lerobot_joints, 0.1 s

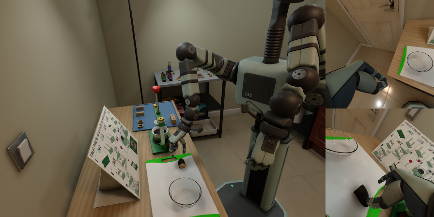R joints 123 10 21 120 26 34 23, 488 -151 918, 5 19 -98, 96 -29 -1, 30, tips 13 10 105, 13 68 105, 5 37 62, -8 34 55. L joints 155 -12 -20 113 -28 -22 45, 492 198 1110, -16 -44 -89, -80 -47 38, 0, tips 12 -31 104, 16 -40 105, 6 -37 58, -8 -35 51. Torso joints 794. Base. Camera 931 418 1529, -49 -75 -45, -81 58 -7
{"right_j1.pos": 122.7, "right_j2.pos": 10.2, "right_j3.pos": 21.5, "right_j4.pos": 120.5, "right_j5.pos": 26.0, "right_j6.pos": 33.8, "right_j7.pos": 23.0, "right_grip.pos": 37, "right_thumb_x.pos": 13.1, "right_thumb_y.pos": 9.6, "right_thumb_z.pos": 104.8, "right_index_x.pos": 12.8, "right_index_y.pos": 68.2, "right_index_z.pos": 105.3, "right_middle_x.pos": 5.3, "right_middle_y.pos": 36.5, "right_middle_z.pos": 62.2, "right_ring_x.pos": -8.4, "right_ring_y.pos": 33.7, "right_ring_z.pos": 55.4, "left_j1.pos": 154.9, "left_j2.pos": -12.1, "left_j3.pos": -19.9, "left_j4.pos": 113.1, "left_j5.pos": -28.3, "left_j6.pos": -22.1, "left_j7.pos": 45.4, "left_grip.pos": 0, "left_thumb_x.pos": 11.8, "left_thumb_y.pos": -31.4, "left_thumb_z.pos": 103.9, "left_index_x.pos": 15.7, "left_index_y.pos": -39.9, "left_index_z.pos": 104.6, "left_middle_x.pos": 5.6, "left_middle_y.pos": -36.7, "left_middle_z.pos": 57.5, "left_ring_x.pos": -8.3, "left_ring_y.pos": -34.7, "left_ring_z.pos": 51.2, "t1.pos": 794.4, "forward.pos": 0.0, "left.pos": 0.0, "turn_left.pos": 0.0}

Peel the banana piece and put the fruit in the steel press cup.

{"right_j1.pos": 122.0, "right_j2.pos": 9.1, "right_j3.pos": 22.1, "right_j4.pos": 120.3, "right_j5.pos": 28.2, "right_j6.pos": 33.9, "right_j7.pos": 26.6, "right_grip.pos": 37, "right_thumb_x.pos": 13.2, "right_thumb_y.pos": 9.9, "right_thumb_z.pos": 104.8, "right_index_x.pos": 12.8, "right_index_y.pos": 67.7, "right_index_z.pos": 105.0, "right_middle_x.pos": 5.3, "right_middle_y.pos": 36.6, "right_middle_z.pos": 61.7, "right_ring_x.pos": -8.4, "right_ring_y.pos": 33.7, "right_ring_z.pos": 55.5, "left_j1.pos": 154.9, "left_j2.pos": -12.1, "left_j3.pos": -19.9, "left_j4.pos": 113.1, "left_j5.pos": -28.3, "left_j6.pos": -22.1, "left_j7.pos": 45.4, "left_grip.pos": 0, "left_thumb_x.pos": 12.5, "left_thumb_y.pos": -35.1, "left_thumb_z.pos": 102.8, "left_index_x.pos": 15.7, "left_index_y.pos": -41.2, "left_index_z.pos": 104.6, "left_middle_x.pos": 5.6, "left_middle_y.pos": -36.7, "left_middle_z.pos": 57.7, "left_ring_x.pos": -8.3, "left_ring_y.pos": -34.5, "left_ring_z.pos": 51.4, "t1.pos": 794.3, "forward.pos": 0.0, "left.pos": -0.2, "turn_left.pos": 0.0}
